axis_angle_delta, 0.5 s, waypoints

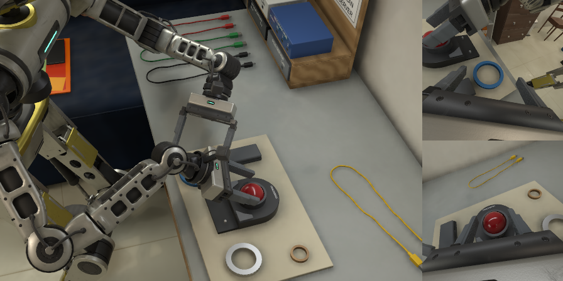R 575 -139 77, 81 20 -55, 24 -97 0, 66. L 442 -29 63, -16 -82 -55, -98 19 0, 110. Base. Camera 603 -904 1055, -10 67 -74, 99 16 1

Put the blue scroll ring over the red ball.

right position: 0.2 -3.5 2.6; rotation: 0.02 0.90 -0.44 14.4; gripper: 10.0
left position: -0.1 -3.4 -2.8
base: 0.0 0.0 0.0
